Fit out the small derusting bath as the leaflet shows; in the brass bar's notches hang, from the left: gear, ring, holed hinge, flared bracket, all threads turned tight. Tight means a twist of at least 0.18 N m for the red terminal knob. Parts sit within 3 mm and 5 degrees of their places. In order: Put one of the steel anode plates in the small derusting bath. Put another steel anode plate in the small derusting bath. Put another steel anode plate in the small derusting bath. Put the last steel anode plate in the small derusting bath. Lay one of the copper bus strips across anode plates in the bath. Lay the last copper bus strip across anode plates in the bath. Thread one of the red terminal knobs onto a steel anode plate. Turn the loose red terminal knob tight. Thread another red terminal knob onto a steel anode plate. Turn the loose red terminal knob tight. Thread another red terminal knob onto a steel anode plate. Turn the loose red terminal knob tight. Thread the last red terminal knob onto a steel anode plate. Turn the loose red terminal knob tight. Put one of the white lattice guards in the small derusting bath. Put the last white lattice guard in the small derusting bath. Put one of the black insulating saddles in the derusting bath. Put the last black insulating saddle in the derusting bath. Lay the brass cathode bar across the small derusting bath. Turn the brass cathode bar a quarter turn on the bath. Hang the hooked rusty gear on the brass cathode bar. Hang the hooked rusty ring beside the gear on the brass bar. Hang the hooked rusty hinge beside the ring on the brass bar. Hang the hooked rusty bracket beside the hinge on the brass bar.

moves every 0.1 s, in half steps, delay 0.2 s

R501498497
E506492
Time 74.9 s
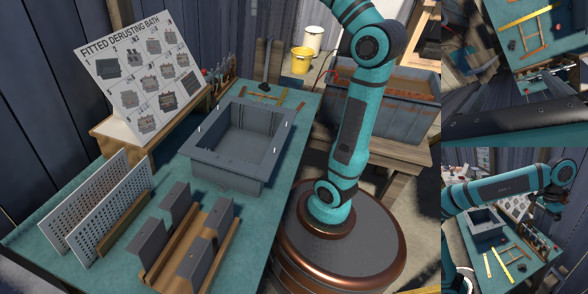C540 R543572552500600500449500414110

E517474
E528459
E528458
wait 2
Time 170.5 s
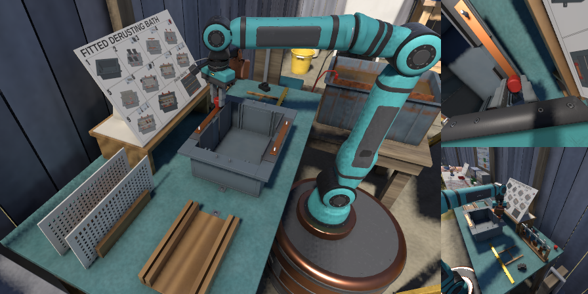C540 R500620452500600500437500577027

R502496501500544500500
hold
hold
hold
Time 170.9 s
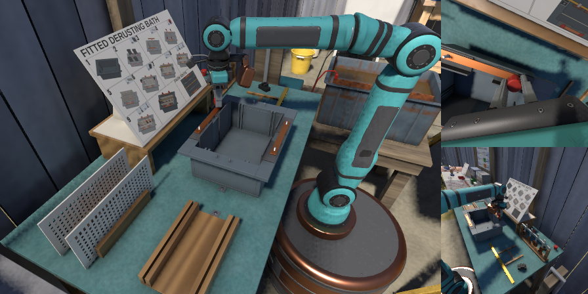C540 R500620452500600500485500599027

hold
R502496500500500500510
hold
hold
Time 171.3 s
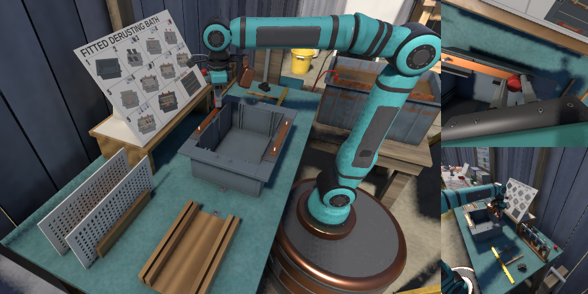C540 R500620452500600500488500599027

hold
R504498500500476500500
R504498500500432500500
R502498500500390500500
R502498500500362500500
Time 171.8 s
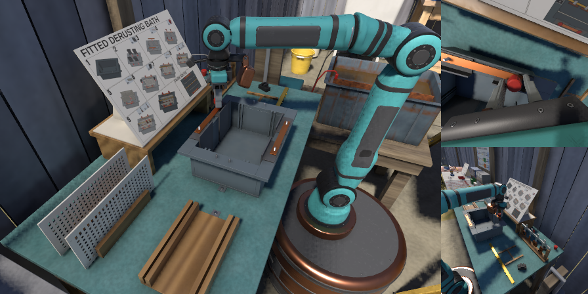C540 R500620452500600500486500599037

R503498499500350500500
R503498499500346500500
R503496500500344500500
R502498499500344500500
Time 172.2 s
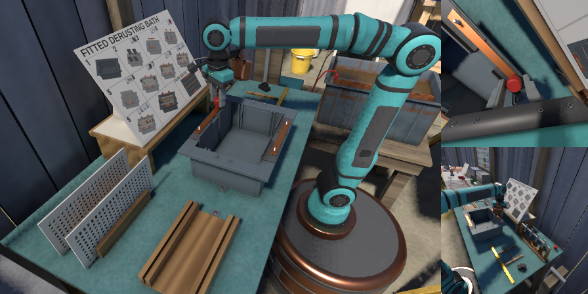C540 R500620453500600500432500573037

R502498499500344500500
R502498500500344500500
R502498500500344500500
R502498500500344502500
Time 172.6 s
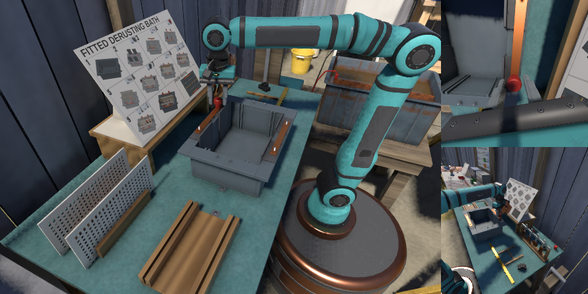C540 R500620452501600500400501500037

R503498499499344502500
R503498500499344502500
R503496500500344500500
R503496501500344500500
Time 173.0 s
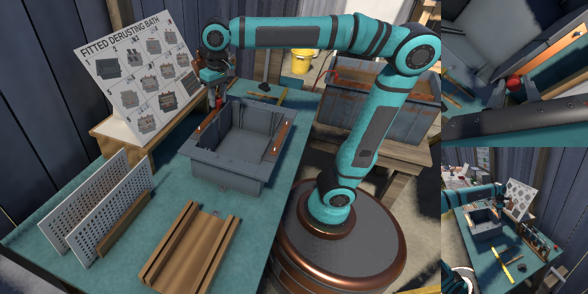C540 R500620452500600500431500427037

R503498501500344500500
R504498499500344500500
R504498500498344500500
R502498501498344499500
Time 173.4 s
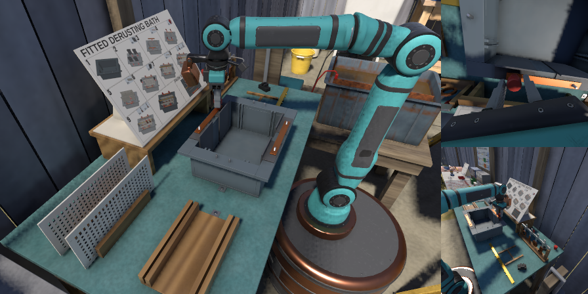C540 R500620452500600500506500400037

R502498501498344499500
R502498501500344500500
R503498500500344500500
R503498501500344500500
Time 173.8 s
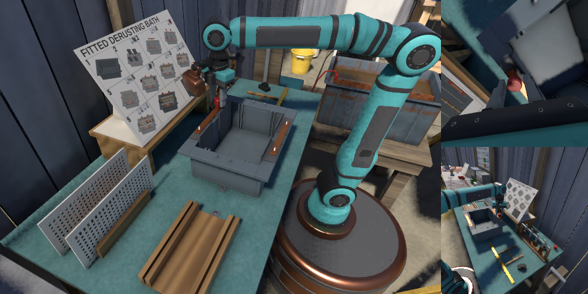C540 R500620452500600500577500436037

R502498499500358500500
R502498500500384500500
R502498500500420500500
R502496499500454500500
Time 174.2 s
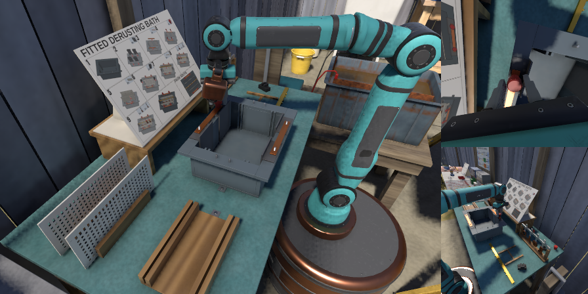C540 R501620452500600500599500511037

hold
hold
R502498501
hold
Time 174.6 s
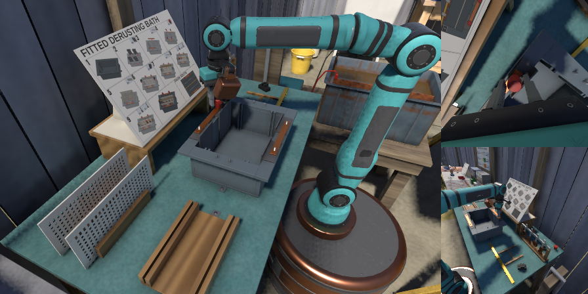C540 R500620452500600500589500545037

R502498501500500500463
hold
hold
R503498499
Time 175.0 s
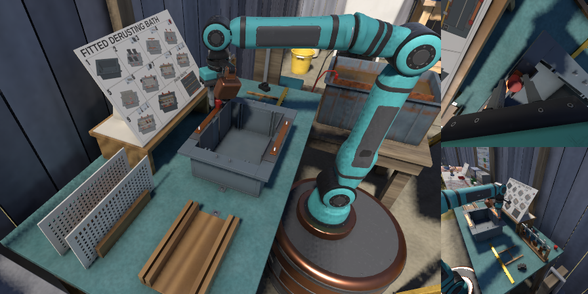C540 R500620453500600500589500545027

R503498499500524500500
R503498499500566500500
R503498499500606500500
R503498499500632500500
R502498499500642500500
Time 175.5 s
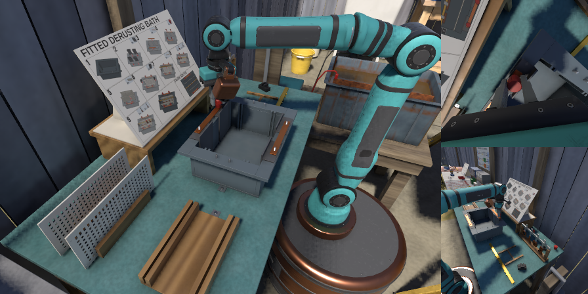C540 R500620453500600500593500537027

R502498498500646500500
R502498500500648500500
R502498499500650500500
R502498499500650500500
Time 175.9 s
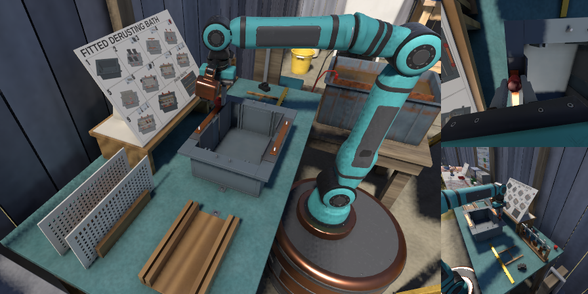C540 R501620453500600500595500468027

R502498499500650500500
R500498500500648500500
R500498500500648500500
R500498500500648500500
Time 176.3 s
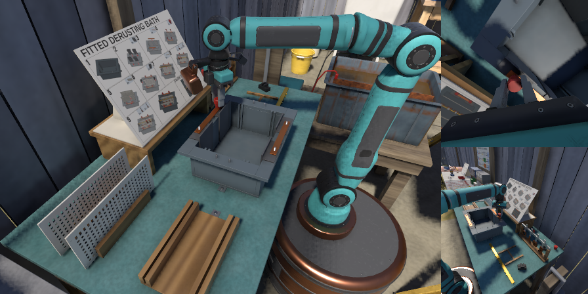C540 R501620452500600500545500411027

R500498500500650500500
R500498500500650500500
R500498500500650500500
R500498500501650502500
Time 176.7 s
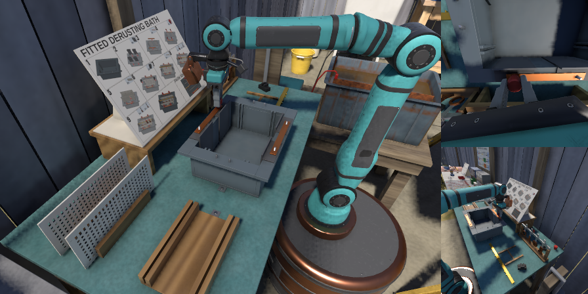C540 R501620452500600500469500405027

R501496502501648502500
R502496501502648501500
R502496501502648501500
R502496501502650501500
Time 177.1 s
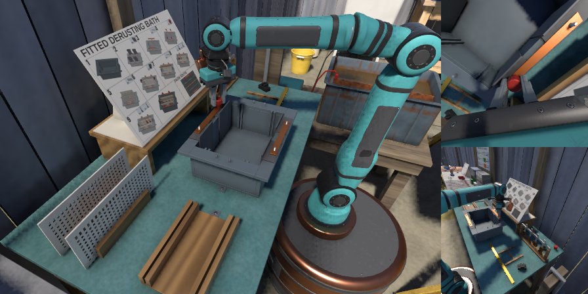C540 R501620452500600500411500454027

R502496502502650500500
R502496502502650500500
R503496501500648500500
R503496501500648500500
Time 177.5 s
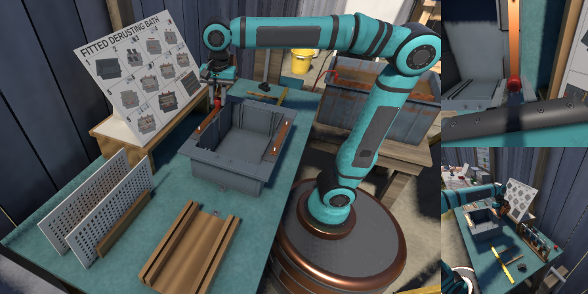C540 R501620452500600500405500530027

R501496502500648500500
R502496501500626500500
R502496501500586500500
hold
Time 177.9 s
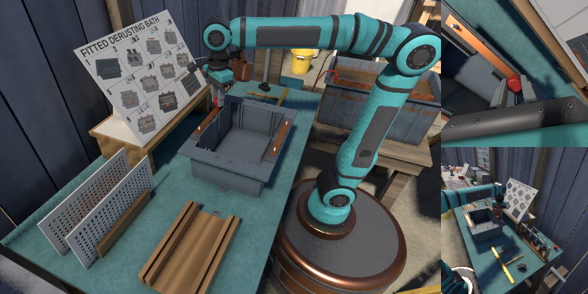C540 R500620452500600500453500588027

hold
hold
hold
hold
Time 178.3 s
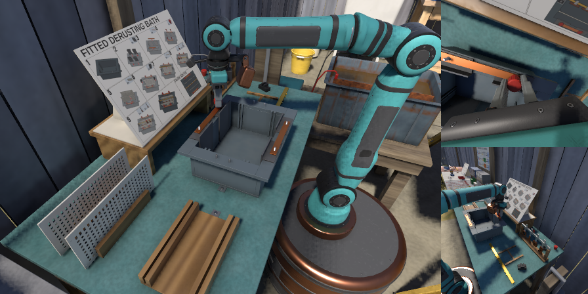C540 R500620452500600500488500599027

R502496500500500500510
hold
hold
hold
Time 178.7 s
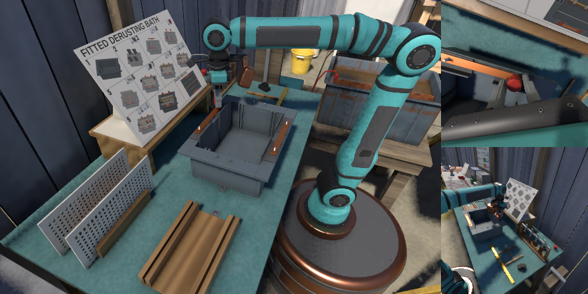C540 R500620452500600500488500599037

R504498500500476500500
R504498500500432500500
R504498501500388500500
R502498500500360500500
R503498499500350500500
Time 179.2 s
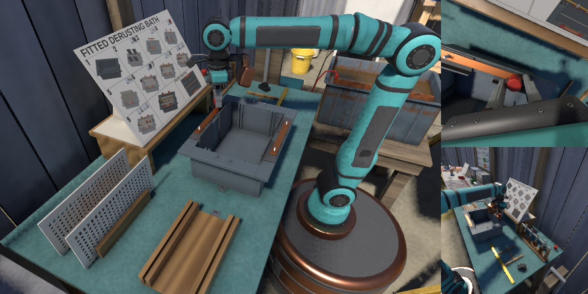C540 R500620452500600500479500598037

R503498499500346500500
R503498500500344500500
R503498500500344500500
R502498499501344502500
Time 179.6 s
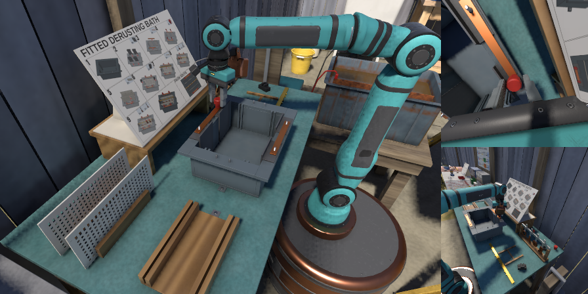C540 R500620452500600500418501558037

R502498500500344502500
R502498500500344502500
R502498500500344500500
R502498501500344500500
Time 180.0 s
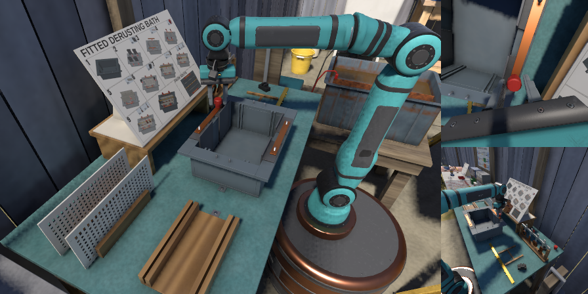C540 R500620452500600500402500480037

R503498500500344500500
R503496500500344500500
R504496500500344500500
R502498499498344501500
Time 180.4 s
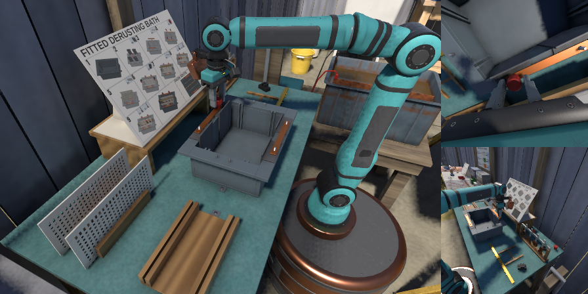C540 R500620452500600500447500415037

R502498500498344500500
R502498500498344500500
R502498501500344500500
R503498499500344500500
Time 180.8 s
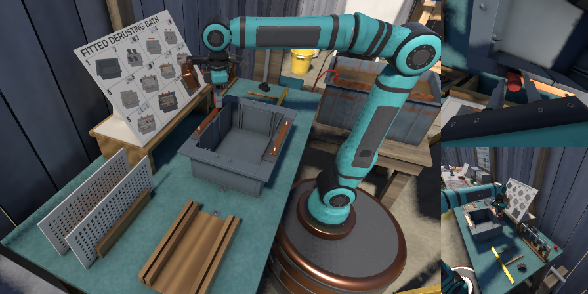C540 R500620452500600500526500403037

R503498500500344500500
R503498500500344500500
R503498501499344498500
R502498501499358498500
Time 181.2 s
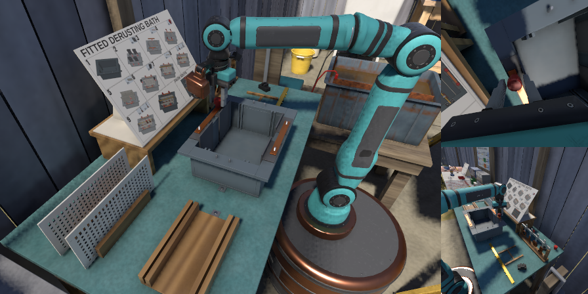C540 R500620452500600500588500453037

R502498500500384498500
R502498500500420500500
R502498501500454500500
hold
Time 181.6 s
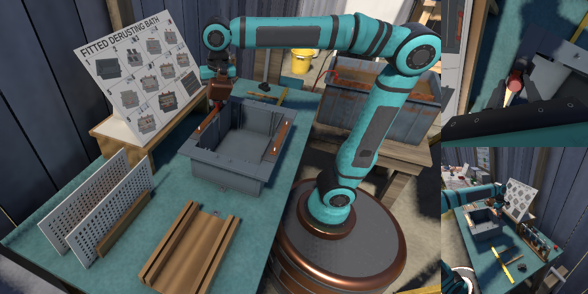C540 R500620452500600500596500527037

hold
hold
R503496499
R503496499500500500463
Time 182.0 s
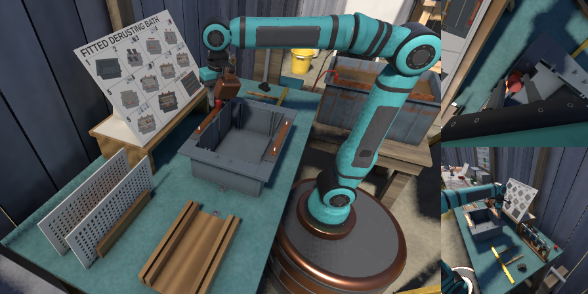C540 R500620453500600500589500545037

hold
hold
hold
R503498499500524500500
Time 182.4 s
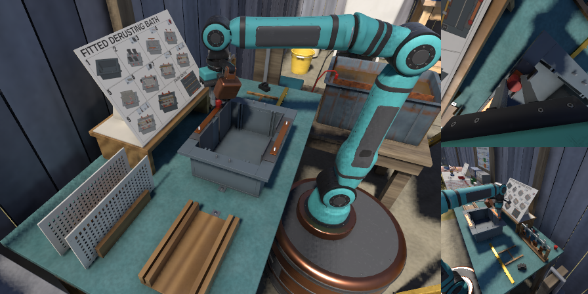C540 R501620452500600500589500545027

R503498499500564500500
R503498499500606500500
R503498499499632502500
R502498500500644500500
R502498500500646500500
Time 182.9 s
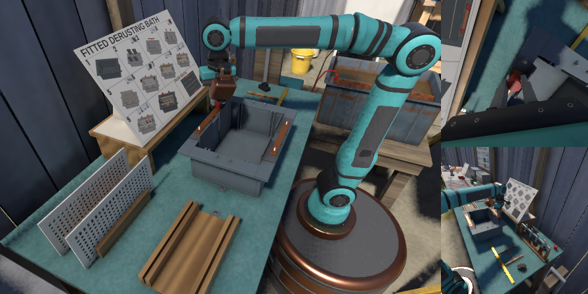C540 R501620453500600500597500523027

R502498500500648502500
R502498499501648502500
R502498499501650502500
R502498499501650502500
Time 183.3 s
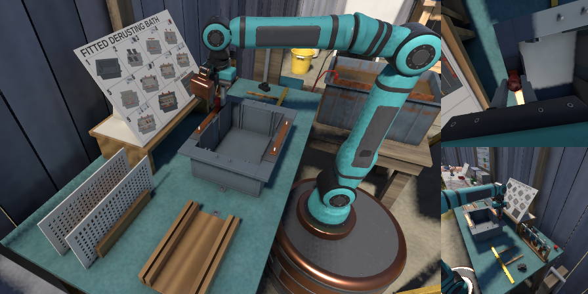C540 R501620452500600500587500450027

R500498500502650501500
R500498500502648501500
R500498500502648501500
R500498500502648500500
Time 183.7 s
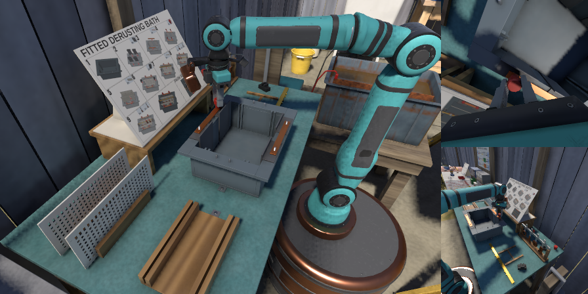C540 R501620452500600500527499404027

R500498500502650500500
R500498500502650499500
R501498502502650499500
R501498502502648499500
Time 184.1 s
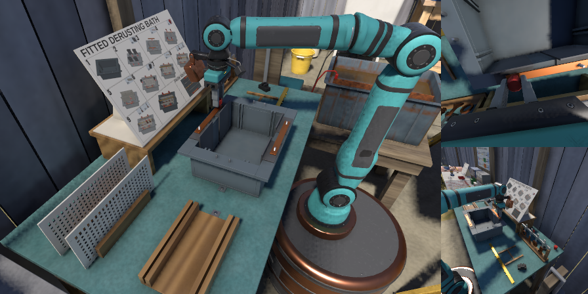C540 R501620452500600499452499413027

R502496501501648498500
R502496501501648498500
R502496501501650498500
R502496500500650498500
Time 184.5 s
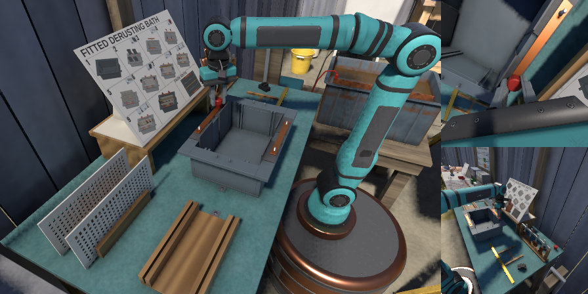C540 R501620452500600500404500472027

R502496502500650498500
R503496501499648498500
R503496501500648500500
R503496500500648500500
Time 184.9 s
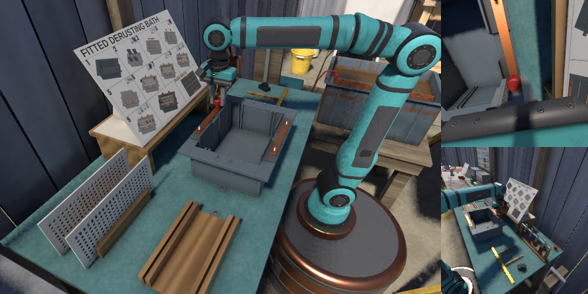C540 R500620452500600500412500548027

R502496501500626500500
R502496501500584500500
R502496501500544500500
hold
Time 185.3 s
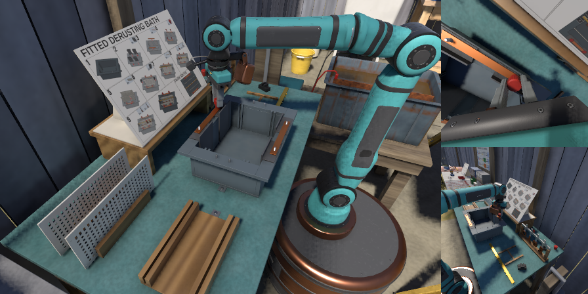C540 R500620452500600500469500595027

hold
hold
hold
R502496500500500500510
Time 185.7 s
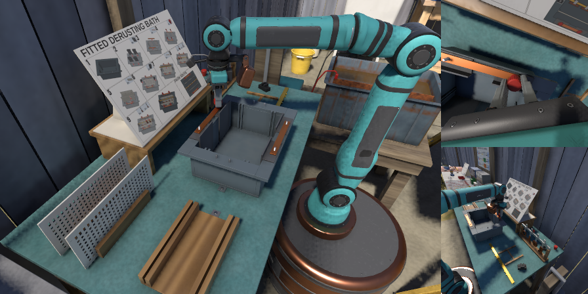C540 R500620452500600500488500599027

hold
hold
hold
R504498500500476500500
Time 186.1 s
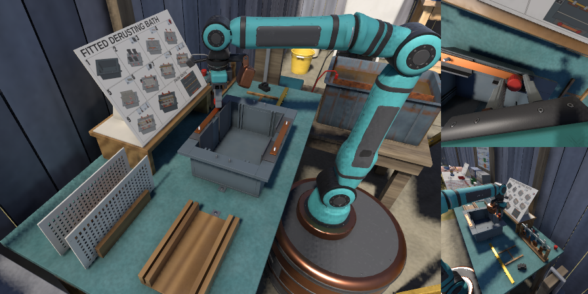C540 R500620452500600500488500599037

R504498500500432500500
R504498501500390500500
R502498500500362500500
R503498499500350500500
R501498498500346500500
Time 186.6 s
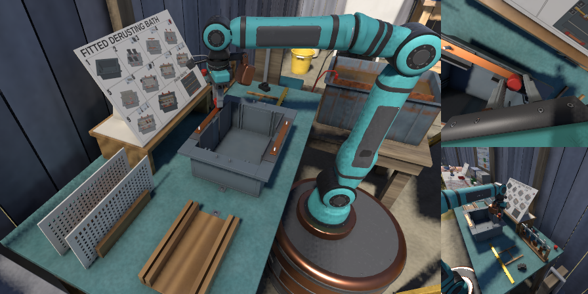C540 R501620453500600500464500593037

R501498499500344500500
R502498499500344500500
R503498501500344500500
R504498501500344500500
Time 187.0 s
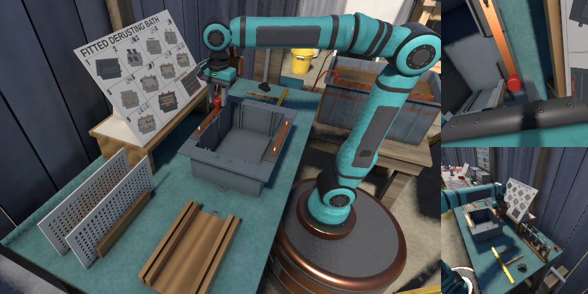C540 R500620452500600500408500540037

R504498500500344500500
R502498500500344500500
R503498499500344500500
R503498500499344502500
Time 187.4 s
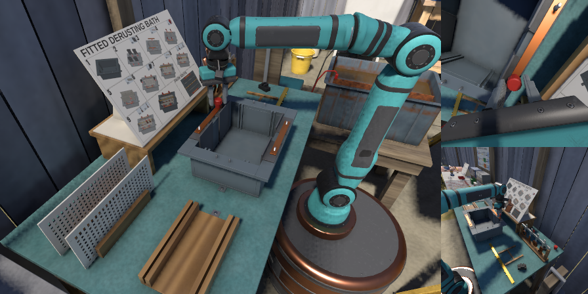C540 R500620452500600500408500461037

R503498500499344501500
R503496501498344501500
R503496501500344500500
R502498500500342500500
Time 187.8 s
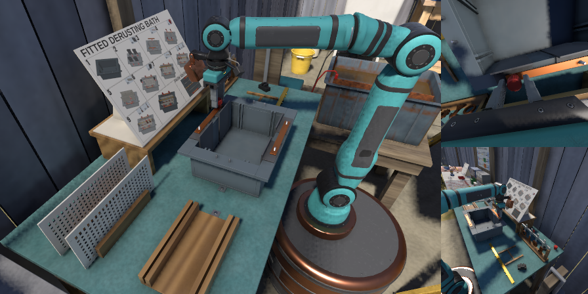C540 R501620452500600500466500406037

R502498500500342500500
R502498501500344500500
R502498501500344500500
R503498500498344499500
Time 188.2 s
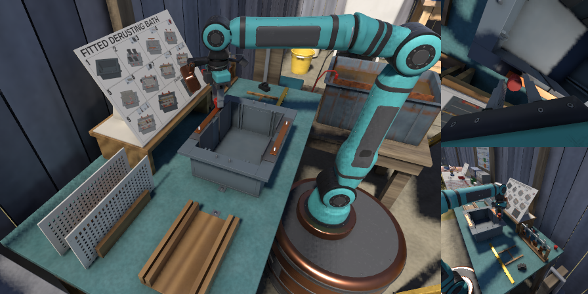C540 R500620452500600500545500411037

R503498500499344498500
R502498499499344498500
R502498499500358500500
R502498500500384500500
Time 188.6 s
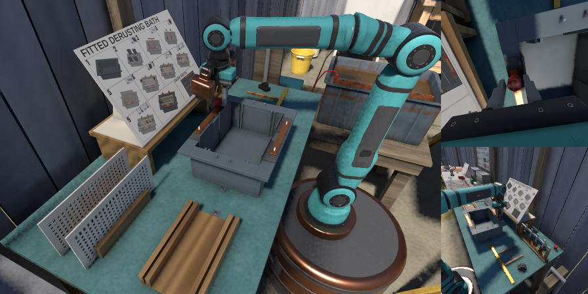C540 R501620452500600500596500472037

R502498500500420500500
hold
R502498501500480500500
hold
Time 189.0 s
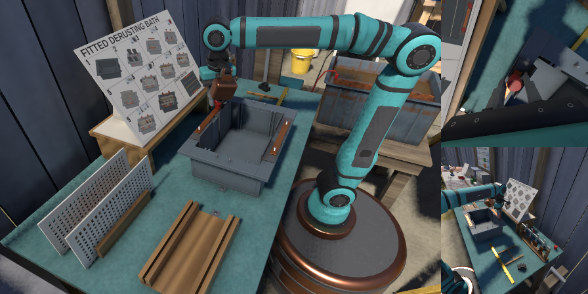C540 R500620452500600500593500537037

hold
hold
R503496499500500500463
hold
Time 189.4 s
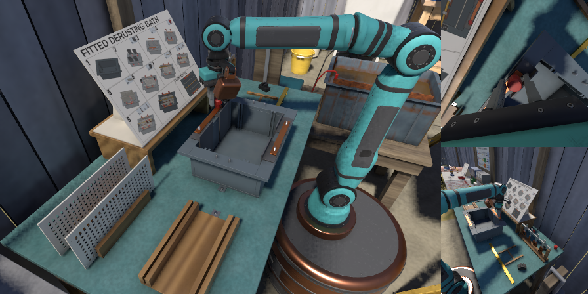C540 R500620452500600500589500545037

hold
hold
R503498499500524500500
R503498499500564500500
R503498499500606500500
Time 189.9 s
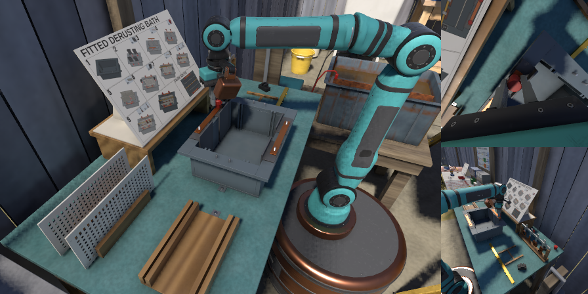C540 R500620453500600500589500545027

R503498499500632500500
R502498499500644500500
R502498500500646500500
R502496500500648500500
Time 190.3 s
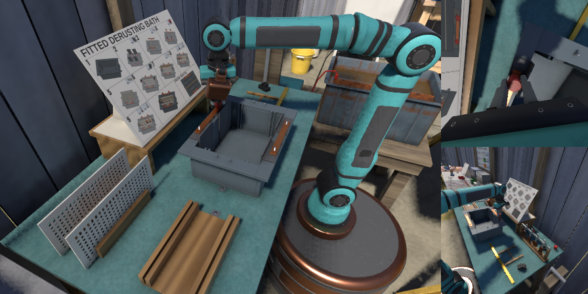C540 R501620453500600500600500505027

R502496499500648500500
R502496499501650502500
R502496499501650502500
R500496500502650501500
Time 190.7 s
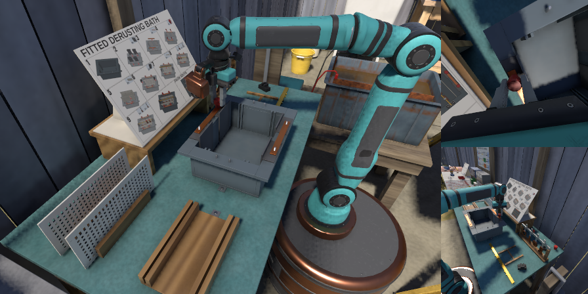C540 R501620452500600500576500434027

R500496500502648501500
R500496500502648501500
R500496500502648500500
R500496500502650500500
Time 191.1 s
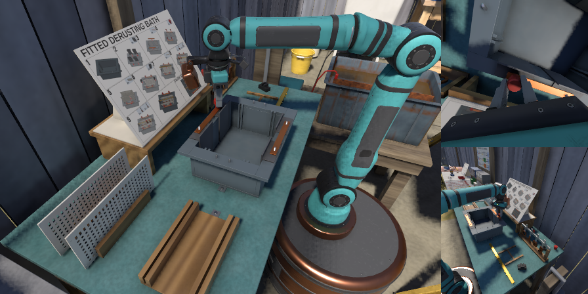C540 R501620452500600500507500400027

R500496500502650499500
R501496502502650499500
R501496502503648500500
R502496501503648500500
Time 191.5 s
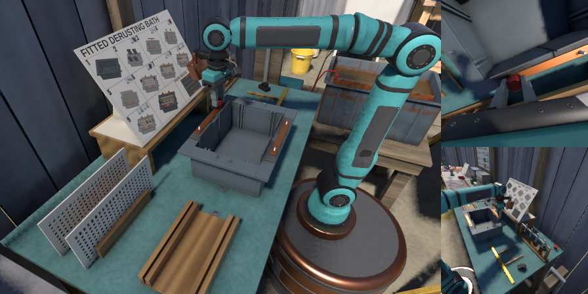C540 R501620452500600499435500424027

R502496501503648499500
R502496501502650499500
R502496502502650500500
R502496502500650500500
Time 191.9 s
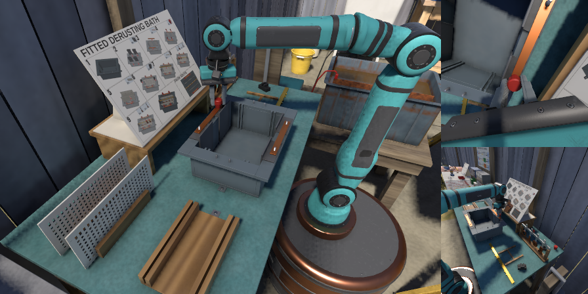C540 R501620452500600500400500491027

R503496501500648500500
R503496501500648500500
R503496500500648500500
R502496501500626500500
